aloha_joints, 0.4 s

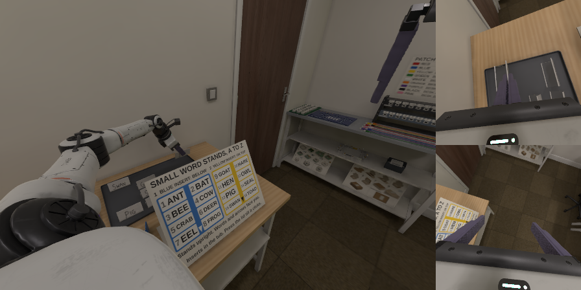R joints 130 -8 -90 37 -76 99 -141, 562 35 521, 40 6 -91, 14 -99 0, 128. L joints 36 79 -37 50 -83 54 -45, 472 759 113, 51 13 -85, -7 -98 -19, 2. Torso joints 392. Base. Camera 129 68 587, 57 65 -50, 75 -66 0
[0.624, 1.382, -0.653, 0.864, -1.457, 0.940, -0.792, 0.02, 2.268, -0.145, -1.574, 0.638, -1.329, 1.726, -2.460, 1.00, 0.392, 0.000, 0.000, 0.000]

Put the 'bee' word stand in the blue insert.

[0.612, 1.392, -0.652, 0.875, -1.446, 0.933, -0.789, 0.00, 2.272, -0.138, -1.572, 0.653, -1.328, 1.726, -2.451, 1.00, 0.392, -0.006, 0.000, 0.002]
